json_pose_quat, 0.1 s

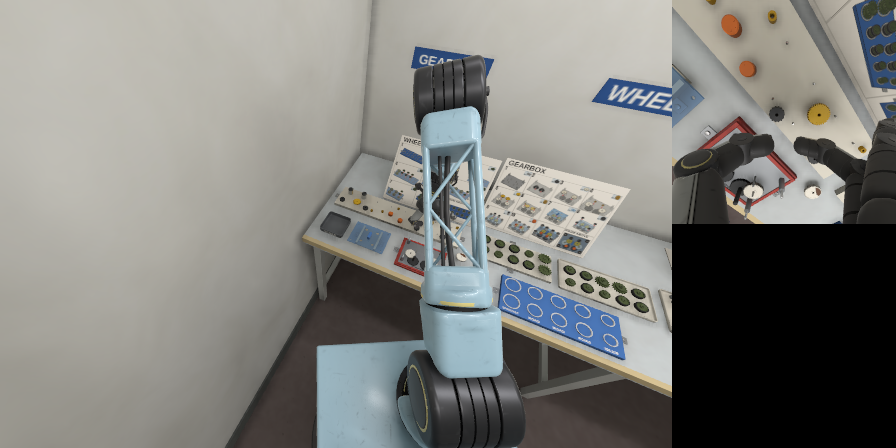R 702 -209 59, 0 -3 -100, 35 -94 3, 23, tips 0 -24 158, 30 121 160, 0 22 160, -30 124 158. Base. Camera 16 199 931, 63 -3 -78, -5 -100 0
{"arm": {"position": [0.702, -0.209, 0.059], "rotation": [0.016, 0.984, 0.176, -0.001], "gripper": 0.023, "thumb": [0.000, -0.024, 0.158], "index": [0.030, 0.121, 0.160], "middle": [0.000, 0.022, 0.160], "ring": [-0.030, 0.124, 0.158]}, "base": [0.000, 0.000, 0.000]}

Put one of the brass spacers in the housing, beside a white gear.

{"arm": {"position": [0.704, -0.225, 0.059], "rotation": [0.012, 0.940, 0.340, 0.003], "index": [0.030, 0.126, 0.156], "middle": [0.000, 0.022, 0.159], "ring": [-0.030, 0.125, 0.157]}}
